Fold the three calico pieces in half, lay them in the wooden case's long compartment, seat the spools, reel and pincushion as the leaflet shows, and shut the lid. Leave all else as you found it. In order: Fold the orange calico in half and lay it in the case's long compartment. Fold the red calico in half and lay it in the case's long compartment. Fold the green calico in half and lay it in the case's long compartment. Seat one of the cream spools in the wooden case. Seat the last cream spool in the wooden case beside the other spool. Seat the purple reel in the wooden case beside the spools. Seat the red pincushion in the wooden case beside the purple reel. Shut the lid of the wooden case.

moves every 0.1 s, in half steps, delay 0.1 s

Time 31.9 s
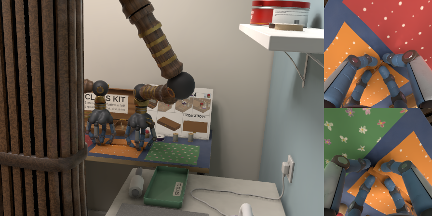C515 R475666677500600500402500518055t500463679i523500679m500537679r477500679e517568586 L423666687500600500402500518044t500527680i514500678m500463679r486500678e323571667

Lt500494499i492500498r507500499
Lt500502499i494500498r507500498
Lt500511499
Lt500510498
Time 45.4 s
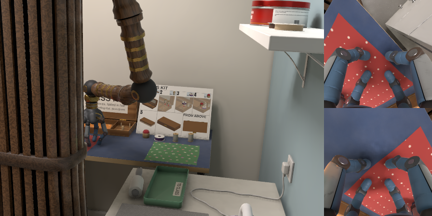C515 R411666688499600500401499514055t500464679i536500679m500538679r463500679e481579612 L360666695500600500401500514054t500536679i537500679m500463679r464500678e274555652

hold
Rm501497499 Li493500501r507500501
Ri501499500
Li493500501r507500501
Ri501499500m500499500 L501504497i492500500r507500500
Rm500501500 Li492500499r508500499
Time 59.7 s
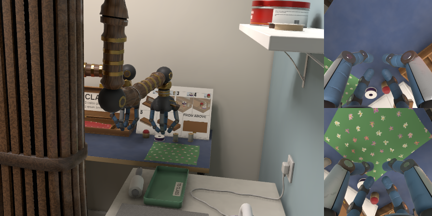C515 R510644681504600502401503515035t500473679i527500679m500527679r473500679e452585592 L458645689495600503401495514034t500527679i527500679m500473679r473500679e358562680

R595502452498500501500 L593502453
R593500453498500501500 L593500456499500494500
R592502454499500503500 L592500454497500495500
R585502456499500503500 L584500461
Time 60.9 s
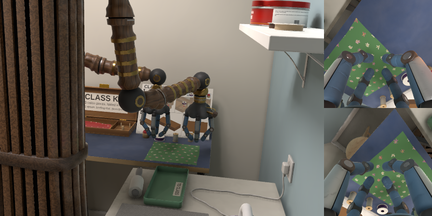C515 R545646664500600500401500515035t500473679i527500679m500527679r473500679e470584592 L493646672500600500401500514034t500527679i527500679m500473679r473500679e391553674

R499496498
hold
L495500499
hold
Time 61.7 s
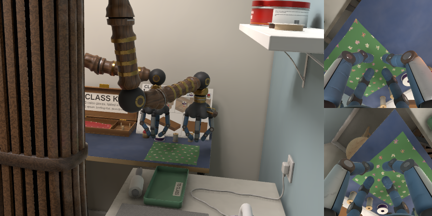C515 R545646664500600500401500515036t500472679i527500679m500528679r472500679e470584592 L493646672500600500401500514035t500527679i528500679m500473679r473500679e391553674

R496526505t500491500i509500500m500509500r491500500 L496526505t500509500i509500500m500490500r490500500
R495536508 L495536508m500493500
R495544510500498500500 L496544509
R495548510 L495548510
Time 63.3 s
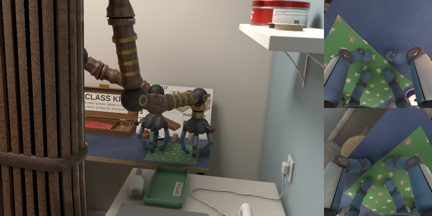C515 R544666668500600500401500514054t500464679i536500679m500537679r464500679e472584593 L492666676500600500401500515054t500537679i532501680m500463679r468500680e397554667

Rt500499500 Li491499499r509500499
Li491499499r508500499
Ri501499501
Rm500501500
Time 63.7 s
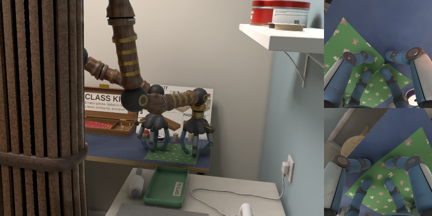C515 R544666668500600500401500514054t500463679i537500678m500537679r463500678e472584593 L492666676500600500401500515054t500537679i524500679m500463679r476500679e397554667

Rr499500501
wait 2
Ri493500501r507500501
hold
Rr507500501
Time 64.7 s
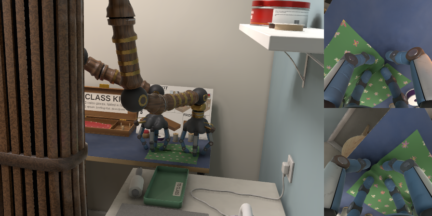C515 R544666668500600501401500514055t500463679i525500679m500537679r475500679e472584593 L492666676500600500401500515054t500537679i522500679m500463679r477500679e397554667

hold
hold
Ri499500500r501500500 Lt500493500i493500500r507500500
hold
Li493500499r507500499
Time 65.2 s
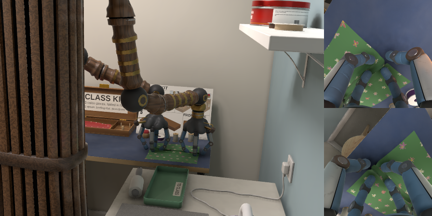C515 R544666668500600501401500514055t500463679i523500679m500537679r477500679e472584593 L493666676500600500401500515050t500534679i520500679m500463679r480500679e397554667

Li492500499r508500499
Li491500498r508500498
Lt500499500i491500497r509500498
Li493500497r508501497
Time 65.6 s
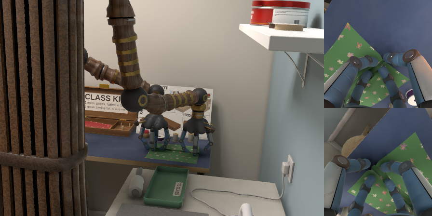C515 R545666668500600501401500514055t500463679i523500679m500537679r477500679e472584593 L492666676500600500401500515047t500530679i511500678m500463679r488500678e397554667

hold
Lt500499499
hold
Lt500499499
Lt500501501
Rt500507500i493500500r507500500 Lt500501501
hold
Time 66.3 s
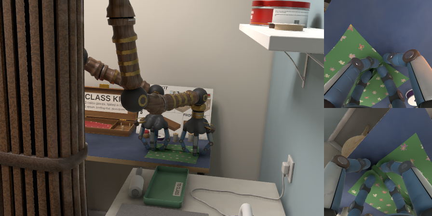C515 R545666668500600501401500514054t500464679i522500679m500537679r478500679e472584593 L493666676500600500401500515046t500529679i510500678m500464678r490500678e397554667

Rt500506500i493500500r507500500
Ri493500499r508500499 Lt500502501
Ri491500498r509500498 Lt500502500
Ri490500497r510500497
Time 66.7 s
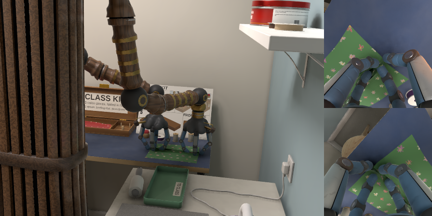C515 R545666668500600501401500514048t500470679i512500678m500537679r487500679e472584593 L493666676500600500401500515046t500529679i510500678m500464678r490500678e397554667

Lt500502500
hold
Lt500499500
Rt500501500
Lt500497500
Lt500497500
Rt500501500
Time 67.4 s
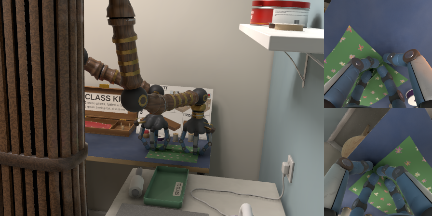C515 R545666668500600500401500514047t500471679i509500678m500537678r490500678e472584593 L493666676500600500401500515045t500528678i510500678m500464678r490500678e397554667

hold
L495500499t500502500
R496496498t500500499 L495494499t500504501
R496486498 L496486498
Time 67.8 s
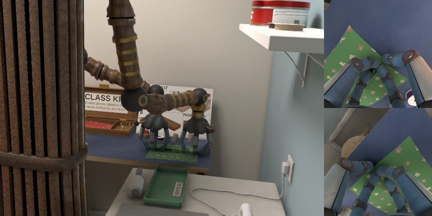C515 R544666668500600500401500514047t500472678i509500678m500537679r490500678e472584593 L492666676500600500401500515046t500529679i510500678m500463679r490500678e396554667

R497470499t500499500 L497470499t500501500
R497458499 L496458498
R496456498t500499501 L496456498e491492520
R498458497 L496460498
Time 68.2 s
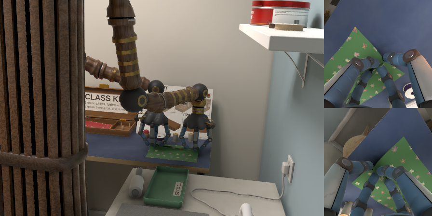C515 R544658668500600500401500514048t500470679i509500678m500538679r490500678e471584593 L492658676500600500401500515047t500530679i510500678m500463679r490500678e393554671

R499468498 L498468501
R499478498 L499478498
hold
R497496499 L497496499
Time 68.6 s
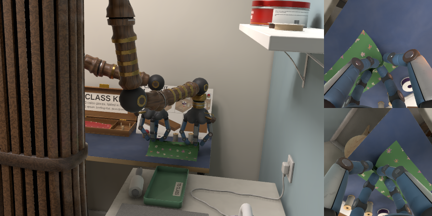C515 R544653668500600500401500514048t500470679i509500678m500538679r490500678e471584593 L492653676500600500401500515047t500530679i510500678m500463679r490500678e392554673

R497498499
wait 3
R496498500
hold
hold
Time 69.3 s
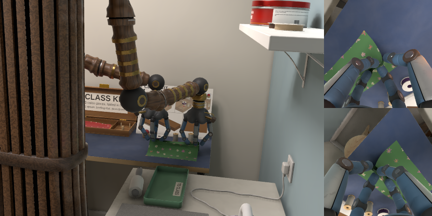C515 R544653668500600500401500514048t500470679i509500678m500538679r490500678e471584593 L492653676500600500401500515047t500530679i510500678m500463679r490500678e392554673

hold
hold
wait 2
R496488498499500498500 L499486498501500502500
R495474499499500494500 L497474499500500504500
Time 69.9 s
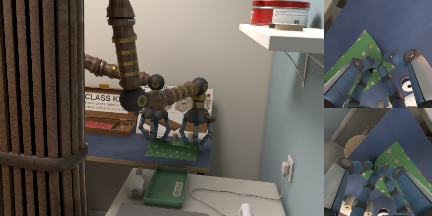C515 R544653668500600500401500514048t500470679i509500678m500538679r490500678e471584593 L492653676499600500401499515047t500530679i510500678m500463679r490500678e392553673

R489458504499500491500 L493460504502498508500
R481448511498500489500 L485448509502498511500
R467440522499500487500 L470440520502500511500
R451440532500500488500 L455440530503500512500
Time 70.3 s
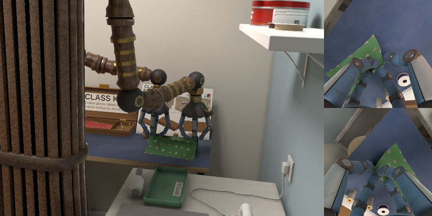C515 R542643670507600499401507514048t500470679i509500678m500538679r490500678e466585593 L490643678493600501401493514047t500530679i510500678m500463679r490500678e391551677

R432450538499500491500 L436450536503500510500e463494536
R420464541500500493500 L421464540502500508500e440504536
R409480538 L410480537e425516526
R403490533 L403492533e415524518
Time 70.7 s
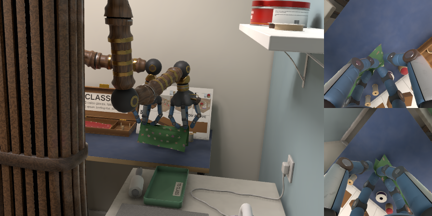C515 R526634679514599500402514514048t500470679i509500678m500538679r490500678e460585593 L475633686488599504402487514047t500530679i510500678m500463679r490500678e377553684

R399496530 L399498530501500502500e409526512
R395500528 L397500527e408524506
R398500529 L395502528
R400500527e480500502 L396502530
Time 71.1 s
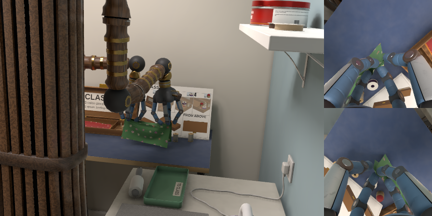C515 R504633686514599500402514514048t500470679i509500678m500538679r490500678e454585592 L453633693488599504402487514047t500530679i510500678m500463679r490500678e355559685

R398500529e486500504 L398502529
R398500529502500499500e502500503 L396502530
R396500530e515500505 L395502528
R398500529 L397502527
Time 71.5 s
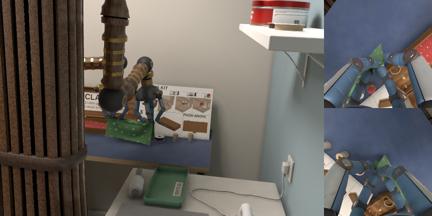C515 R481634693515599500402515514048t500470679i509500678m500538679r490500678e451585592 L430633700488599504402487514047t500530679i510500678m500463679r490500678e333562682

R400500527 L398502529502500503500e414494493
R400500527 L398502529e414488493
R402500526 L398502529e415486490
R403500528 L399502530
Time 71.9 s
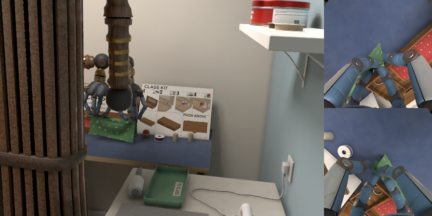C515 R458634699516599500402516514048t500470679i509500678m500538679r490500678e463584599 L408633707487599505402487514047t500530679i510500678m500463679r490500678e313561679

R401500529502498503500 L401502529
R403498528e560472585 L403500528
R406500531e566462603 L405502529
R416504534e552456609 L410502533500500500500
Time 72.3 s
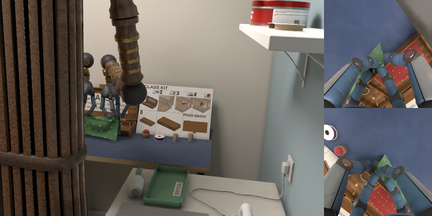C515 R436634706516599501402516514048t500470679i509500678m500538679r490500678e476579618 L385634714487599505402486514047t500530679i510500678m500463679r490500678e295556675

R426508540502500503500e518460596 L425508538503500501500
R440512548e492466577 L442516547
R458520558505500504500e484470566 L460522554503500501500
R474526565 L476526561504502500500
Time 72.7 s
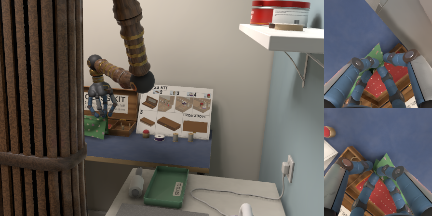C515 R420637716516599502402516514048t500470679i509500678m500538679r490501678e476571637 L370637724487599507402486514047t500530679i510500678m500463679r490500678e286552674

R486530567507498503500 L486530562504502500500
R491530566507498503500 L490532564507500500500
R497532565507498503500 L495532561507500500500
R500532563508498502500 L500532558506500499500
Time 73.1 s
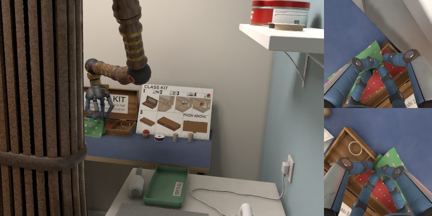C515 R416644731516599505402515514048t500470679i509500678m500538679r490501678e471564648 L366645738487599510402486514047t500530679i510500678m500463679r490500678e290551678

R504532558508500502500 L508532556506500499500
R510532555507500500500 L510532552506502499500
R512528556507498500500 L511530549506502499500
R510526552 L510526548509500499500
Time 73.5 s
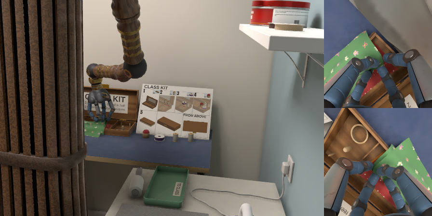C515 R417653744517598509402515514048t500470679i509500678m500538679r490501678e466559656 L367652751488598512402486514047t500530679i510500678m500463679r490500678e297551683

R511522549505500501500 L511522545
R510518548508500502500 L510520543506502499500
R510516540507500500500 L509518539506502499500
R509512534 L508514533506500499500
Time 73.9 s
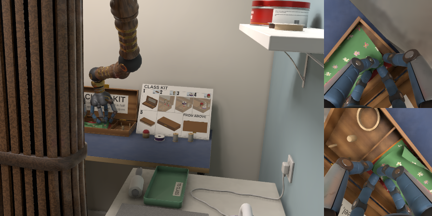C515 R419658755516598512402514514048t500470679i509500678m500538679r490501678e459553663 L369658762488598516402486515047t500530679i510500678m500463679r490500678e304551687

R504508523504498500500 L506508522e521494515
R504502514 L503504512504500500500e514494512
R505502504503500501500 L503500505
hold
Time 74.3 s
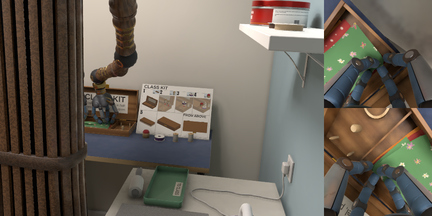C515 R420660760517598514402515514048t500470679i509500678m500538679r490501678e455551666 L370660768489598519402486514047t500530679i510500678m500463679r490500678e307550689

hold
hold
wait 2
R502496496
R504496495 L502498496
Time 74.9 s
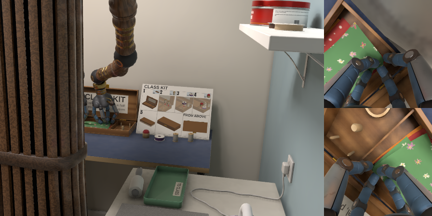C515 R420660760516598515402514514048t500470679i509500678m500538679r490501678e456551665 L370660768489598519402486514047t500530679i510500678m500463679r490500678e307550689

hold
R504498495
hold
hold
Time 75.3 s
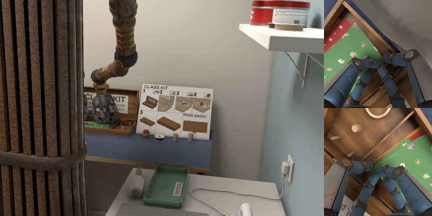C515 R420660760516598515402514514048t500470679i509500678m500538679r490501678e456551665 L370660767489597519402486514047t500530679i510500678m500463679r490500678e307550689

hold
Rt500503500i521500500m500489500r480499500 L501496497t500497500i520500501m500510500r480500501
R501496497i524500500r476499500 Li524500500r476500500
R501494497503500501500i521500501r480500501 L502496499502500499500i521500501r478500501
R502494496504500500500i506500501r494500501 L502494499504502500500i507500501r493500501
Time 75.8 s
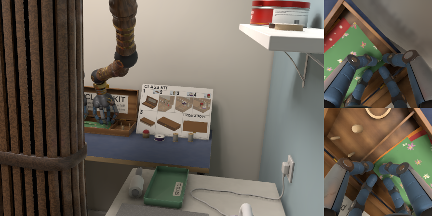C515 R420660760516597515402514514037t500473679i526500678m500529679r474500678e457552665 L370660767489597519402486514037t500527679i526500678m500471679r474500678e307550688

R503490498504500500500t500501499m500498499r501500500 L502490499504502500500i498500501r502500501
R501484502506498499500t500507497i489500496m500491496r511500496 L501484502506500499500
R503476505506498499500t500513494i482500491m500483491r518500491 L500474504506500499500
R502466503t500513493i481500490m500482490r519500490 L502466503
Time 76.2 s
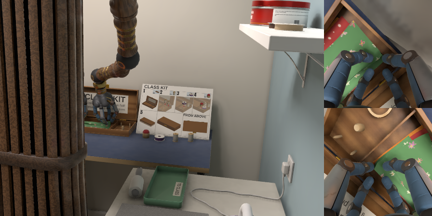C515 R420658761517597519402514514026t500477677i524500676m500522676r476500676e460553663 L370658768490597523402487514034t500527679i528500679m500473679r472500679e304550687

R500456493498500501500t500493503i506500504m500508504r494500504 L500456493498500501500
R501450478494500501500m500514508e526500501 L497450479495500503500
R497448455491502501500e531506493 L493448457492498502500
R494450436489502502500e529514482 L492450437487498501500
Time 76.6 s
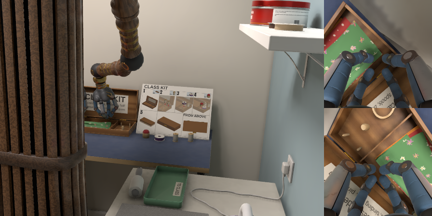C515 R420648759516597518402514514030t500475678i524500677m500524678r476500678e467555661 L370648766489597522402486514034t500527679i527500679m500473679r473500679e298548687

R497456420488502503500 L490452425487498501500
R503460416489502502500 L488458418491496501500e464496479
R520472425 L492468425493494500500
R540484439 L497474441495490499500
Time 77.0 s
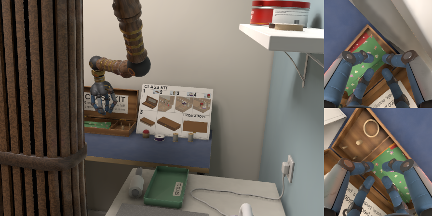C515 R420638742515598511402513514034t500473679i526500679m500526679r474500679e475562650 L367638749489598515402487513034t500527679i527500679m500473679r473500679e289548681

R567496455499502503500 L506480456496484498500
R588504468502504503500 L511486468498482497500
R598508474504502502500 L513488476500480496500
R600510477505502501500 L514488480501478495500
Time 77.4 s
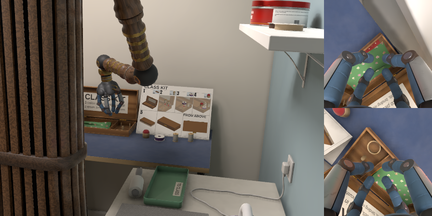C515 R435638733513598512402511516034t500473679i526500679m500526679r474500679e484570634 L369634740490599512401490501034t500527679i527500679m500473679r473500679e288551676

R600510480505502501500e537518441 L514488480500480493500
R600508480504502500500e534514444 L513490478500480493500
R602508479505502501500e526514442 L514490480501478495500
R602510479505504501500 L515490479501478495500
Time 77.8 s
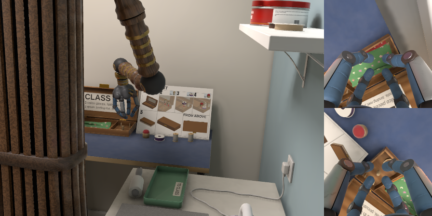C515 R458640729512598517402509517034t500473679i526500679m500526679r474500679e491574619 L371632736494599511401495485034t500527679i527500679m500473679r473500679e289556671

R602510479505504501500 L515488479501480495500
R600508480505502501500 L514490480501480495500
R602508479505502501500 L512488481501480495500
R602508479505502501500 L513488478501480495500
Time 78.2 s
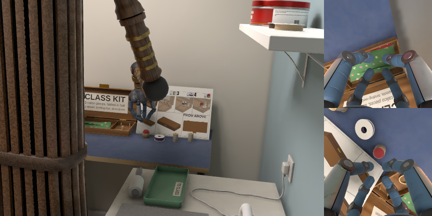C515 R480642725510597521402506519034t500473679i526500679m500526679r474500679e494577606 L375630732496599512405500469034t500527679i527500679m500473679r473500679e290560666

R600508480505502501500e521498464 L513490478503478493500
R600508480505502501500e525496468 L514490480503478493500
R602508479507504503500e525494471 L514490480501480495500
R597508479507504503500 L514490480500480493500
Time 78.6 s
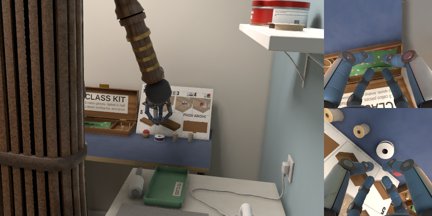C515 R503644721508596525402503521034t500473679i526500679m500526679r474500679e498577598 L378628728499599513412506453034t500527679i527500679m500473679r473500679e292564660

R587506482505502501500 L512490481501482495500
R572504485504500500500 L510492485500486496500
R553504487503502501500 L505494490501490497500
R533502492503502501500 L502496492501492497500
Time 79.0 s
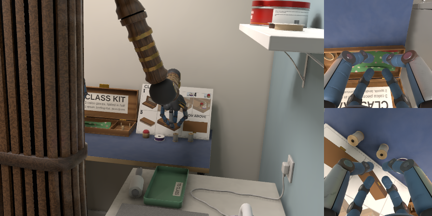C515 R521646718507595529403500522034t500473679i526500679m500526679r474500679e502575594 L380626725502599513419509443034t500527679i527500679m500473679r473500679e294567655

R514500496
hold
hold
R499498498
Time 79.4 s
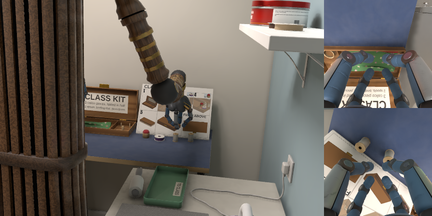C515 R524646717507595530403500523034t500473679i526500679m500526679r474500679e502575593 L381626724502599514420510441034t500527679i527500679m500473679r473500679e294568655

R499498498
R497498499
L497500499
hold
hold
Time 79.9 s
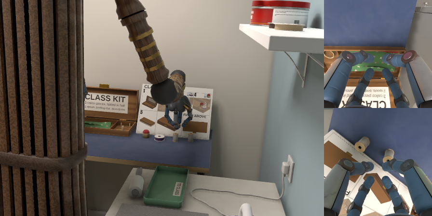C515 R524646718507595530403500523034t500473679i526500679m500526679r474500679e502575593 L381626724502599514420510441034t500527679i527500679m500473679r473500679e294567655

hold
Rt500495500i508500500m500506500r507500500
Rr515500492
Ri508500500r515500492
Ri506500500r515500491
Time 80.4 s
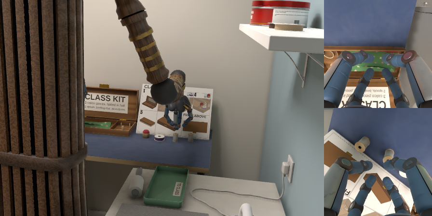C515 R524646718507595530403500523044t500468679i533500678m500532679r486500673e502575593 L381626724502599514420510441034t500527679i527500679m500473679r473500679e294567655

Rr514500491
Rr514500490
Rr513500490
Rr512500489
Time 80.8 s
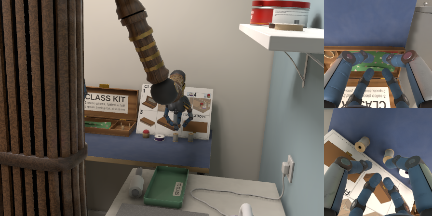C515 R524646718507595530403500523045t500468679i537500678m500532679r502500662e502575593 L381626724502599514420510441034t500527679i527500679m500473679r473500679e294567655

Rr512500488
Rr511500488
Rr510500488
Rr510500487
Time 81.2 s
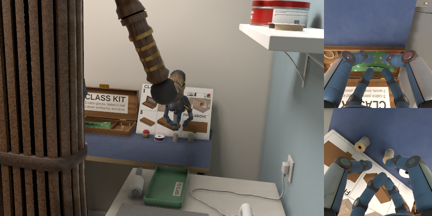C515 R524646718507595530403500523045t500468679i537500678m500532679r516500648e502575593 L381626724502599514420510441034t500527679i527500679m500473679r473500679e294567655

Rr509500487
R497504495r508500486
R492510491r506500489
R489520486r503500491
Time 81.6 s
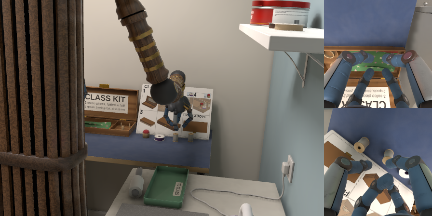C515 R523648717507595530403500523045t500468679i537500678m500532679r526500632e501576593 L381626724502599514420510441034t500527679i527500679m500473679r473500679e294567655

R490528483r501500493
R488532484r500500494
R490534487r500500494
R495530491r500500494
